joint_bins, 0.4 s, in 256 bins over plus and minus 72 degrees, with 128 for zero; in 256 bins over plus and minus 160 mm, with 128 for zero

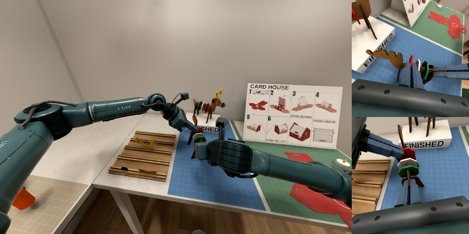R joints 69 32 -76 128 -151 88 72, 466 -37 91, 74 22 -64, 28 -96 0, 3. L joints 91 35 -92 91 -69 43 -27, 542 0 116, 20 -73 -66, -96 -28 1, 3. Torso joints 279. Base. Camera 118 15 430, 84 14 -52, 16 -99 0

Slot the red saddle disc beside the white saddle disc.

128 128 128 128 128 128 128 0 125 127 127 127 126 126 127 0 128 128 128 128
